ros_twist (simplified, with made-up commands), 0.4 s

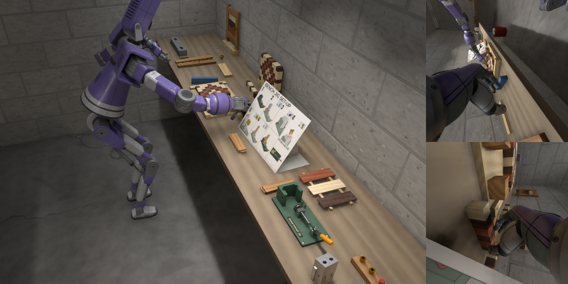R 679 -320 867, 80 2 -60, -2 100 0, 39, tips 15 20 125, 24 74 125, 6 74 125, -10 40 66. L 348 369 944, 79 0 -62, 0 100 0, 44, tips 15 -17 124, 24 -76 125, 6 -76 126, -10 -40 66. Base. Camera -136 -1948 1966, 27 76 -59, 94 -33 0

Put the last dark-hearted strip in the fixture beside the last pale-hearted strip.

right_twist: {linear: {x: 0.001, y: 0.000, z: -0.044}, angular: {x: 0.00, y: 0.00, z: 0.00}}
right_gripper: {position: 0.026}
right_thumb: {thumb_x: 0.000, thumb_y: 0.016, thumb_z: 0.000}
right_index: {index_x: 0.000, index_y: -0.017, index_z: 0.000}
right_middle: {middle_x: 0.000, middle_y: -0.017, middle_z: 0.000}
right_ring: {ring_x: 0.000, ring_y: 0.000, ring_z: 0.000}
left_twist: {linear: {x: 0.000, y: 0.000, z: 0.000}, angular: {x: 0.00, y: 0.00, z: 0.00}}
left_gripper: {position: 0.043}
left_thumb: {thumb_x: 0.000, thumb_y: 0.000, thumb_z: 0.000}
left_index: {index_x: 0.000, index_y: 0.000, index_z: 0.000}
left_middle: {middle_x: 0.000, middle_y: 0.000, middle_z: 0.000}
left_ring: {ring_x: 0.000, ring_y: 0.000, ring_z: 0.000}
cmd_vel: {linear: {x: 0.000, y: 0.000}, angular: {z: 0.000}}
